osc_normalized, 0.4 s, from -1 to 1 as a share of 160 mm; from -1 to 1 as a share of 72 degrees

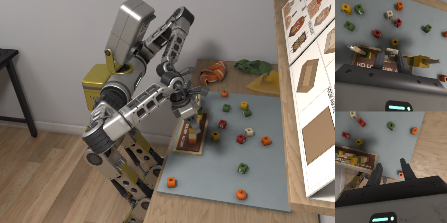R 409 -275 275, 34 16 -93, 42 -91 0, 47. L 374 -7 183, 64 0 -77, 0 -100 0, 29. Base. Camera 549 -1208 1027, -20 78 -59, 97 22 -4

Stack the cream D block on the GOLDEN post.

[0.000, 0.000, 0.000, 0.000, 0.000, 0.000, 0.14, 0.002, -0.002, -0.330, 0.000, 0.000, 0.000, 0.65, 0.000, 0.000, 0.000]
